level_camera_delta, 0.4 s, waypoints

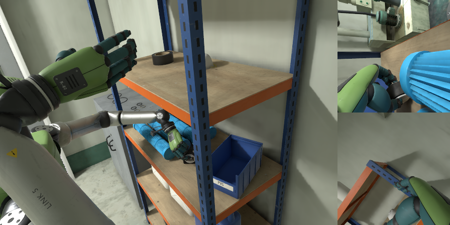R -143 57 437, 6 -14 99, 99 -12 -8, 96, tips 15 -12 123, 21 106 124, 4 106 125, -13 107 122, -28 104 102. L -3 670 866, 65 76 -5, 16 -7 99, 26, tips 15 -24 124, 24 -65 125, 5 -65 125, -10 -40 61, -21 -39 55. Camera 717, -6 44 89, 99 14 0

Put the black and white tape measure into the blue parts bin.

L519468491493491497485t503466488i498518494m500517493r500499496l500500498
